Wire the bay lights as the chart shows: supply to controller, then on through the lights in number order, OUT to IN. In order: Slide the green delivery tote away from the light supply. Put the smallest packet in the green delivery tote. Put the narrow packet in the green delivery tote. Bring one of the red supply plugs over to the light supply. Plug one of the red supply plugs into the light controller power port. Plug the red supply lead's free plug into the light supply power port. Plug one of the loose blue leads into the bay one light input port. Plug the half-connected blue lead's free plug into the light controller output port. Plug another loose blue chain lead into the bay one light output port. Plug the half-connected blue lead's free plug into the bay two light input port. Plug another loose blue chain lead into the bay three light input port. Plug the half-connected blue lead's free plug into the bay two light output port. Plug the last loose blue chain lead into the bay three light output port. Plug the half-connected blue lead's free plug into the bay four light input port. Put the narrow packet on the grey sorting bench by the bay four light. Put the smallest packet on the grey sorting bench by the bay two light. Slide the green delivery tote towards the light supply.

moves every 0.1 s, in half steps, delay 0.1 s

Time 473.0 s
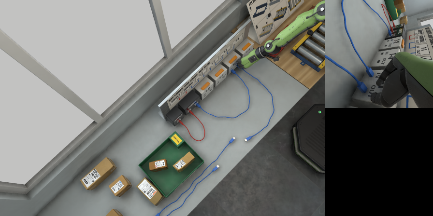C569 R556880451467580551423509437008t515530624i515564626m506543572r490540565e637785459

R528462461526516504500m500501502
R532466461524514510500
R528466468521514515500
R522464478516512516500
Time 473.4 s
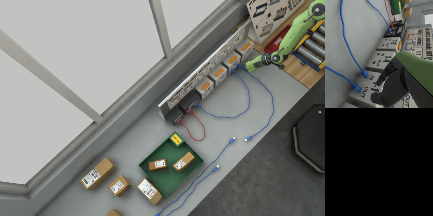C569 R561872444469568566416513447009t515530624i515564626m506543574r490540566e627773452

R515468486512510514500
R512476496510508511500
R505486499
hold
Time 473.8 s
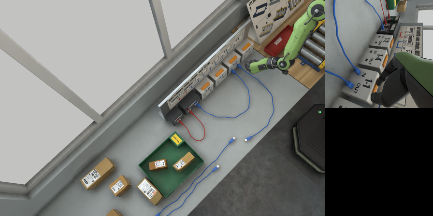C569 R564867442468561573412510453009t515530624i515564626m506544574r490540566e626773452

hold
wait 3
Rt500499500i500502500
Rt499490502i499512502
Rt499475502i499527502
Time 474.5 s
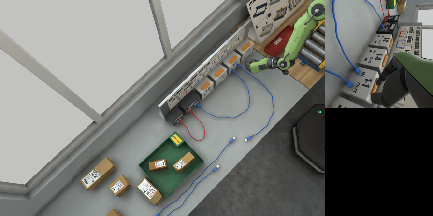C569 R564867442468561573412510453013t515527625i515568626m506544574r490540566e627773452

Rt500465500i500534499
Rt501469497i501527496
hold
Rt500492498
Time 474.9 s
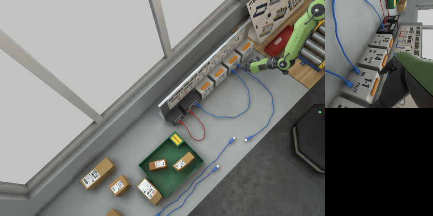C569 R564867442468561573412510453068t515491624i515603625m506544574r490540566e627773452

hold
hold
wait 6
R505498503497508505500t500506502i500498501
R509496508492516509500t500515501i500489501
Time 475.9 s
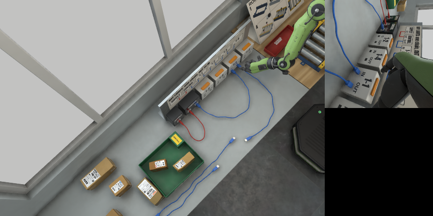C569 R564866442469561573411509454070t515489623i515604624m506544574r490540566e627773453

R513498510486522512500t500515500i500488501
R513498510483526513500t500510498i500488496
R515502509482528515500t500507493i500488488
R516504508480528514500t501510486i501487483
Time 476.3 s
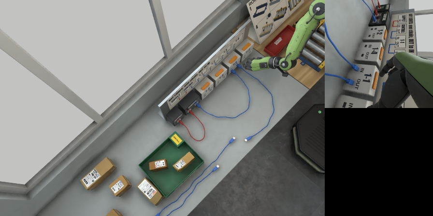C569 R567867444476567571404496471043t515506622i515585620m506544574r490540566e632778456

R515506506477526514500t501510485i501490487
R514508504477526514500t501511489i501490494
R512510503477524514500t501511495i501490499
R513512501476524513500t501507498i501495500
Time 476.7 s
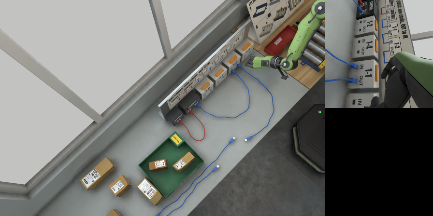C569 R570869445481575563402483491022t517521607i517571608m506544574r490540566e635783458

R513512501476524513500t500502500i501496500
R513512498476526513500i500498500
R513512498476526513500t499500500
R513514498476524513500t500504500
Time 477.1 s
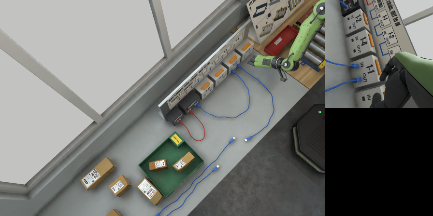C569 R573872444483584552404474512017t517523607i517567608m506544574r490540566e639788460

R514514499476524513500t500501499i500498499
R514514499476526513500t501505498i501494498m500500498r500500499
R514514497476526513500t500501499i500499499m499500500r500500501
R514514497477526514500t501505499i501496499m500500498r500500499
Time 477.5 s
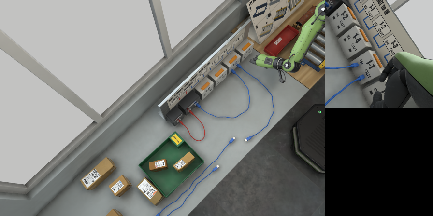C569 R576875444483590540411468534011t517527605i518563606m506544573r490540565e643793461

R515514498477526514500t500500501i499503501m500500501r500500501
R515514495477526514500
R516516496477526514500
R516516493477526514500
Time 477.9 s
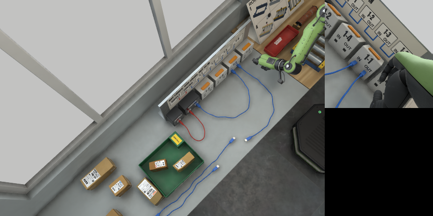C569 R578879442480594528423467555012t517528606i517566607m506544574r490540566e647798461

R516516493478526513500
R517516491478526513500
R516516493481524512500
R513514494482522510500
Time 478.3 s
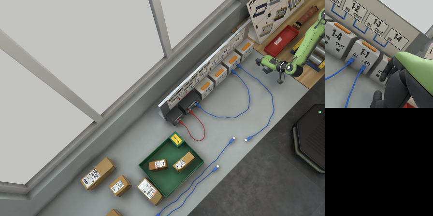C569 R582882440475595518438470572012t517528606i517566607m506544574r490540566e651803460

R510510494488518509500
R508506495491512507500
hold
hold
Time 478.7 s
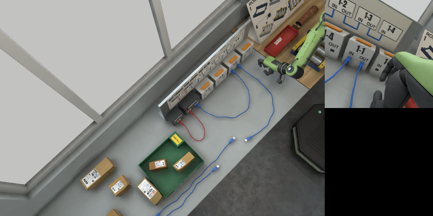C569 R583883439472595514446473580012t517528606i517566607m506544574r490540566e652806459

R500500500500500500500
hold
B500500501
B501500508
B504500521
R499500497 B506500537
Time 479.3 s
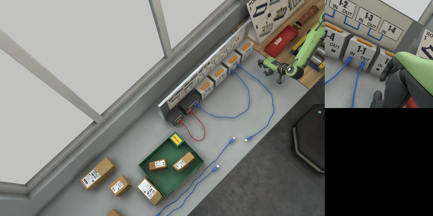C569 R581884436472595513445473579012t517528606i517566607m506544574r490540566e650806457

B509500551
R499500495 B511501562
B512501571
B513501576
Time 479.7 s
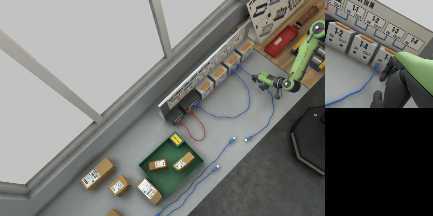C569 R570884407470595508432473568012t517528606i517566607m506544574r490540566e634806440

R501498498 B513501577
B514501577
R499500497 B512501572
B511501565
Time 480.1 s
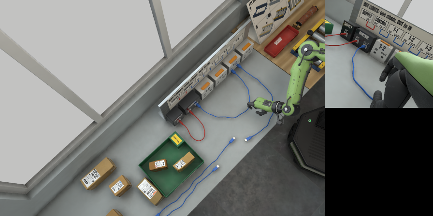C569 R563884367469595502419473552012t517528606i517566607m506544574r490540566e619807414

R502500501 B509501553
B508500540
R501500505 B505500525
hold
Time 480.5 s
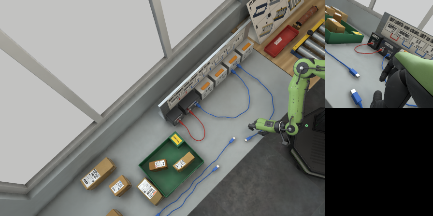C569 R563884345469595498413473542012t517528606i517566607m506544574r490540566e613807397

R500500504
hold
hold
hold
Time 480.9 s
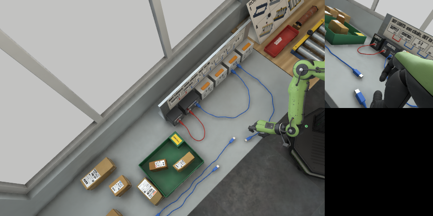C569 R563884345469595498413473542012t517528606i517566607m506544574r490540566e613806397

hold
R498506499496506500500
R496514500488514500500
R494522499483520501500
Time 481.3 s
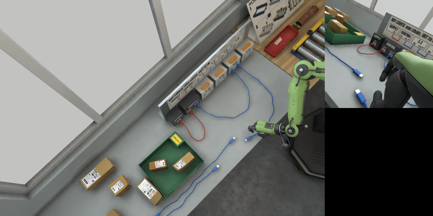C569 R563885345469595496415474546012t517528606i517566607m506544574r490540566e614808397

R492528498481524500500
R492530498478528501500
R492532498478530501500
R492532498478528501500
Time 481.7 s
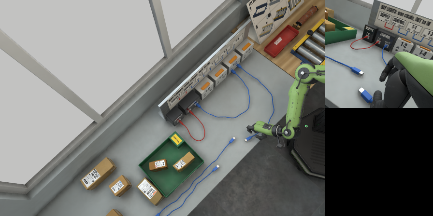C569 R561891344467594488426482565012t517528606i517566607m506544574r490540566e618816394

R493532496480528502500
R491532495480530502500
R491532495480530502500
R492530498482528503500
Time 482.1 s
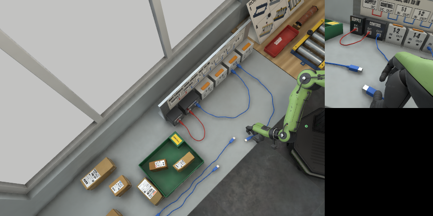C569 R559898343462591482442492581012t517528606i517566607m506544574r490540566e622823389

R494526499485524502500
R495524497490518501500
R497522498494512499500
R497520498497506498500
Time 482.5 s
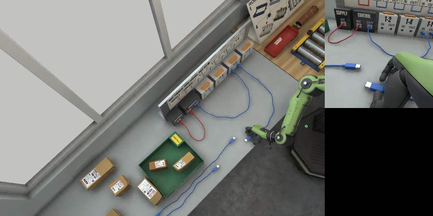C569 R558903342459589480453498588012t517528606i517566607m506544574r490540566e624827384

R497516498499504497500
R498510499
hold
hold
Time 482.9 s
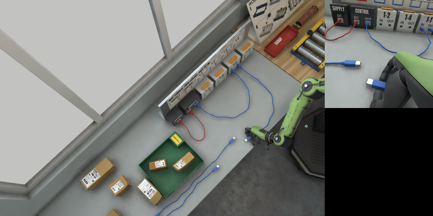C569 R557905342460589481455499589012t518528605i517566607m506544574r490540566e624829382

Rt500503501i500496500
Rt500504501
Ri501496501
Ri500496501
R498502503t499502501i500496501
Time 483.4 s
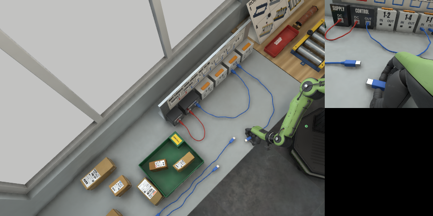C569 R557905342460589481455499589007t518532606i518562608m506543574r490540566e624829382

R498490503501498503500i500495500
R496476502500500504500t499499500i500499500
R490460501502504508500t500502498i501497498m500500499r500500499
R484450500504510509500t501504497i501496497m500500497r500500497
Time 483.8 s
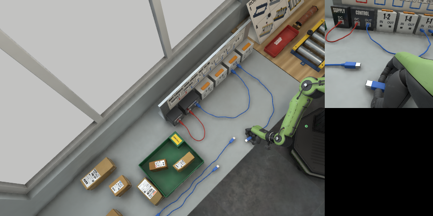C569 R557902342458588481455498589005t517531607i518560608m506543574r490540566e623827384

R473432498509518512500t501503498i501497498
R464418497512524514500t500504499i500496498m500500497r500500497
R468416499512524514500t500504499i500495498m500500497r500500497
R480426502512520512500t500505499i501494498m500500497r500500497
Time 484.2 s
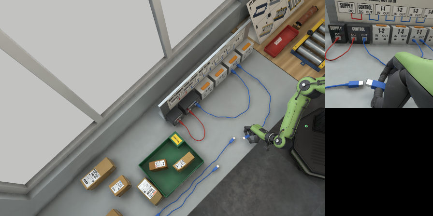C569 R550888343448585493468488594003t518533606i518559608m506544570r490541563e618823380

R491442504508514510500t500506498i501493497m500500497r500500497
R496458502506508506500t500503499i501496498m500500497r500501497
R497478501502504504500m500500497
Rm500500497r500501498
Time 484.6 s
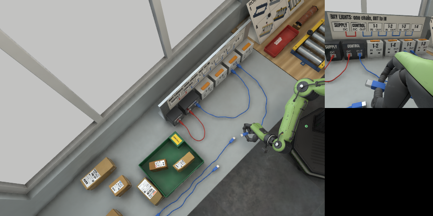C569 R548877343443582502477482596003t518533606i518559608m506544566r490541559e615821379

R499500502m500501498r500501498
hold
hold
hold
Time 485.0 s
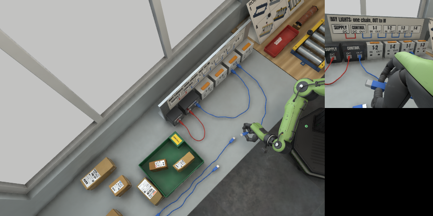C569 R548877343443582502478482596004t518533606i518559608m506545564r490542556e615821379

B502500499
B506500494
B514500487
B522500479
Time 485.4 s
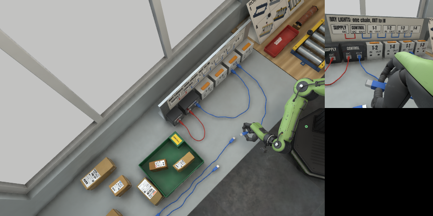C569 R547877344443582503479482596004t518533606i518559608m506545564r490542556e615821378

B529499472
R499500497 B536499465
R500500500 B542499460
R500500500500502500500 B549498454
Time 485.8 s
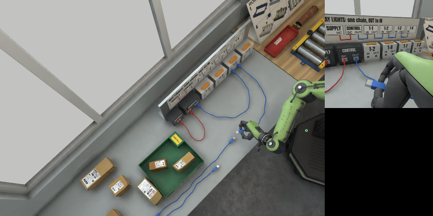C569 R542877347443582508488482598004t518533606i518559608m506545564r490542556e612821375

R500502500 B555497446
B560497442
B564497439
B568496435
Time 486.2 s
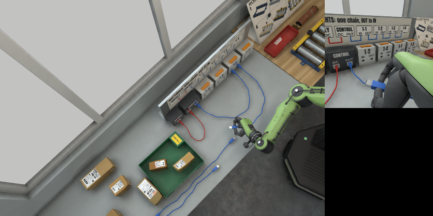C569 R533877355445582518505482598004t518533606i518559608m506545564r490542556e607821370

B571495430
B574495428
B575495428
R499500502 B576495427
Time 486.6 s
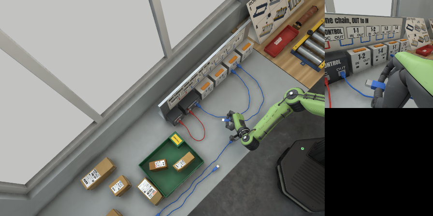C569 R524877365450582529525482595004t518533606i518559608m506545564r490542556e600821366

Rt501503499 B576495426
B576495427
B575495428
B572495430
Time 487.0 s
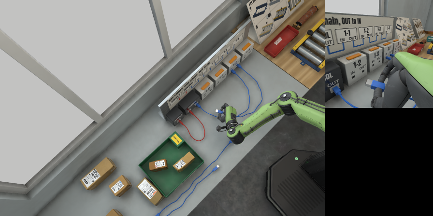C569 R517877378458582539545482588004t518533606i518559608m506545564r490542556e591821363

B569495433
B566495437
B561496442
B556496448
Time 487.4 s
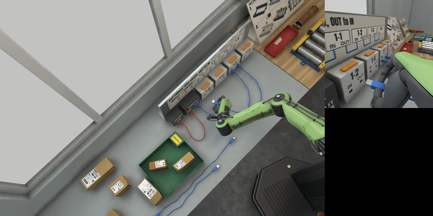C569 R514877391466582546560482578004t518533606i518559608m506545564r490542556e584821362

B550497453
R503498499 B545497459
B538498465
R500498500 B532498471
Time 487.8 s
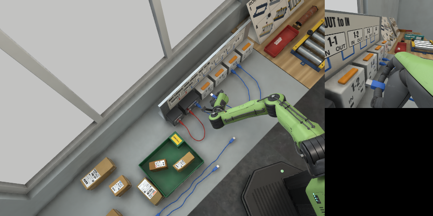C569 R513877400472582550570481569004t518533606i518559608m506545564r490542556e578821362

B524499479
B517499487
R501498498500498500500 B508499494
hold
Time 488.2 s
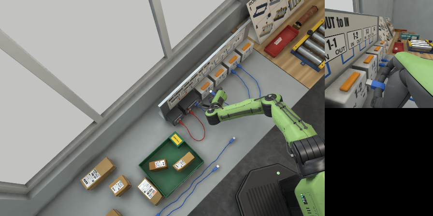C569 R511877402474582551572482566004t518533606i518559608m506545564r490542556e575821362

hold
hold
hold
hold
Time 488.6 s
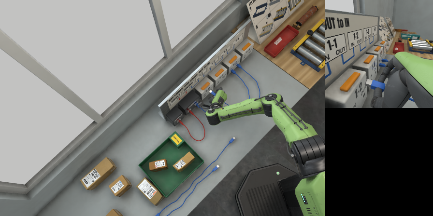C569 R512877402474582551572482567004t518533606i518559608m506545564r490542556e576821362

hold
hold
hold
hold
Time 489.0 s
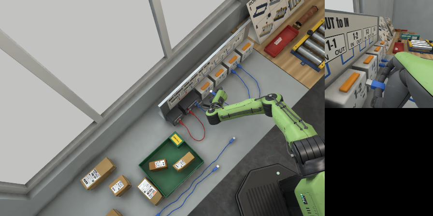C569 R512877403474582551572482566004t518533606i518559608m506545564r490542556e576821362

hold
R494518499496502500500 B500500500
R488536497489502498500
R484550495485502498500
R484550495485502498500t501504498
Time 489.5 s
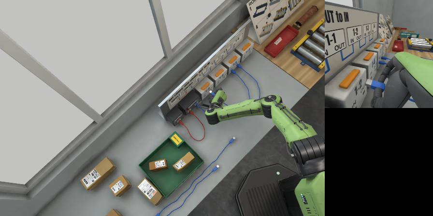C569 R511882403475585547573484567004t518533606i518559608m506545564r490542556e573824358

R484552495485504498500
R483550497485504498500t501505498i501495498
R483546497487502499500t500504498r500501500
R485540498489500498500t500505498i500495497m500500499
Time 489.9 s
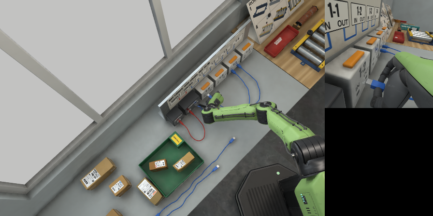C569 R507892402478589539575490566004t519533606i519559608m506545564r490542556e566828352

R489530503493500500500t501506497i501494496
R492518505495500501500t501505498i501495497
R496508502t500503498i501496498
hold
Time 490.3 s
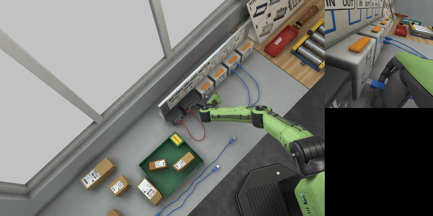C569 R505898402477591534575494566004t519533606i518559608m506545563r490543556e563829350

Rm500500501
R500498500
hold
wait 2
R500498500
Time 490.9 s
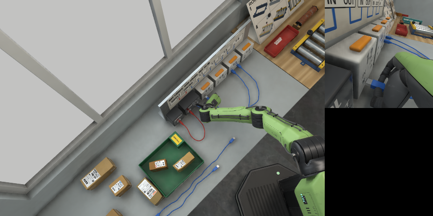C569 R505898402477591534575494566004t519533606i519559608m506545564r490543556e563829350

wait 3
R499500502498496496500
R498500503497494493500
hold
R496498502
